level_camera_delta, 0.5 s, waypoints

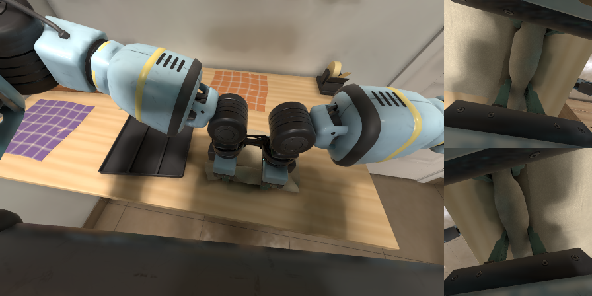R 121 415 186, 1 100 0, 18 0 98, 38. L 15 414 206, 1 100 -1, -18 -1 -98, 29. Base. Head 5 55. Camera 430, 0 82 57, 100 0 0

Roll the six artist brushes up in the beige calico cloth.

R499495499500500501512 L499496500500500500519
